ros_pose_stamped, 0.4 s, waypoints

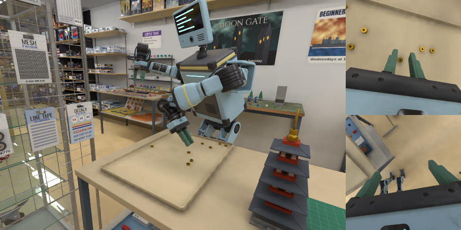R 438 -278 314, 17 0 -98, 0 -100 0, 110. L 460 301 60, -23 60 -76, 93 36 0, 27. Base. Camera 976 865 386, -58 -78 -25, -81 59 3
right_pose: {position: {x: 0.4383, y: -0.2781, z: 0.3140}, orientation: {x: -0.996, y: 0.002, z: -0.087, w: 0.002}}
right_gripper: {position: 0.1100}
left_pose: {position: {x: 0.4595, y: 0.3008, z: 0.0597}, orientation: {x: -0.532, y: -0.774, z: -0.195, w: 0.282}}
left_gripper: {position: 0.0266}
base: {forward: 0.0000, left: 0.0000, turn_left: 0.000}

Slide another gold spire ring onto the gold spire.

right_pose: {position: {x: 0.4382, y: -0.2781, z: 0.3140}, orientation: {x: -0.996, y: 0.002, z: -0.087, w: 0.002}}
left_pose: {position: {x: 0.4587, y: 0.3010, z: 0.0223}, orientation: {x: -0.533, y: -0.774, z: -0.195, w: 0.280}}
